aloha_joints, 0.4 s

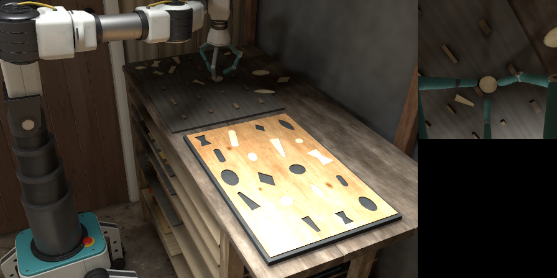R joints 87 -4 -94 55 89 -82 126, 678 116 9, -2 3 -100, 39 -92 -4, 47, tips 0 -30 168, 26 15 168, -26 15 168. Torso joints 338. Base. Camera 32 -1200 716, 35 75 -56, 91 -42 0
[1.518, -0.061, -1.648, 0.968, 1.557, -1.435, 2.202, 0.27, 0.000, -0.030, 0.168, 0.026, 0.015, 0.168, -0.026, 0.015, 0.168, 0.338, 0.000, 0.000, 0.000]

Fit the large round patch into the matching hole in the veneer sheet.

[1.501, -0.067, -1.655, 0.952, 1.543, -1.421, 2.194, 0.27, 0.000, -0.030, 0.168, 0.026, 0.015, 0.168, -0.026, 0.015, 0.168, 0.338, 0.000, 0.000, 0.000]
